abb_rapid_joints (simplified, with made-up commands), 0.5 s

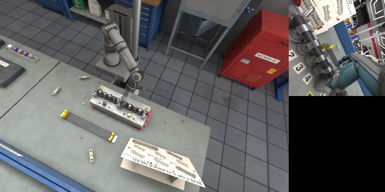R joints -39 23 21 97 -57 65 78, 405 299 151, 3 -33 -95, 100 1 3, 31, tips 13 10 104, 13 72 104, 6 36 60. Torso joints 563. Base. Camera 757 521 990, -47 -11 -87, -41 91 10
MoveAbsJ [-38.8,23.4,20.6,97.2,-56.6,65.4,78.0], v10, fine, tool0;
g_MoveTo 30.9;
Set_thumb [12.9,10.4,104.2];
Set_index [12.9,71.6,104.2];
Set_middle [5.7,36.2,60.4];
Set_torso [563.2];
Set_base [0.0,0.0,0.0];

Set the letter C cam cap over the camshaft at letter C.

MoveAbsJ [-38.6,22.6,20.8,96.2,-55.8,66.3,76.3], v30, fine, tool0;
g_MoveTo 27.6;
Set_thumb [13.1,11.1,104.3];
Set_index [12.8,67.3,105.2];
Set_middle [5.7,36.3,62.3];
Set_base [0.0,0.1,0.0];
